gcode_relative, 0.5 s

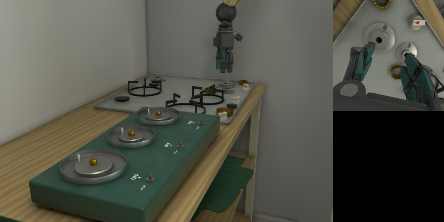R 496 -664 99, 0 1 -100, -26 97 1, 63. Camera 545 884 417, 13 -94 -32, -99 -13 -1

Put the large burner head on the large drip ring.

G91 G1 X-10.1 Y-34.1 Z-24.3 A0.0 B-0.1 C-8.9 S63.4
